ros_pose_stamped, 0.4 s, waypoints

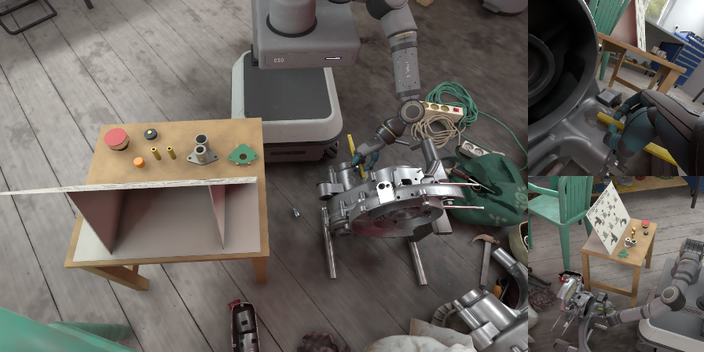R 440 193 300, 45 -13 -88, 9 -98 19, 1, tips 15 29 90, 16 47 92, 6 38 52. Base. Camera 881 -108 1099, -48 1 -88, 4 100 -1
pose: {position: {x: 0.4403, y: 0.1928, z: 0.3002}, orientation: {x: 0.968, y: 0.067, z: 0.227, w: 0.082}}
gripper: {position: 0.0006}
thumb: {thumb_x: 0.0154, thumb_y: 0.0290, thumb_z: 0.0902}
index: {index_x: 0.0157, index_y: 0.0468, index_z: 0.0917}
middle: {middle_x: 0.0055, middle_y: 0.0377, middle_z: 0.0525}
base: {forward: 0.0000, left: 0.0000, turn_left: 0.000}

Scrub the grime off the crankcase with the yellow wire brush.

pose: {position: {x: 0.4310, y: 0.1919, z: 0.2981}, orientation: {x: 0.968, y: 0.066, z: 0.227, w: 0.082}}
gripper: {position: 0.0000}
thumb: {thumb_x: 0.0172, thumb_y: 0.0520, thumb_z: 0.0742}
index: {index_x: 0.0207, index_y: 0.0249, index_z: 0.0720}
middle: {middle_x: 0.0055, middle_y: 0.0378, middle_z: 0.0524}
base: {forward: 0.0002, left: 0.0000, turn_left: 0.000}
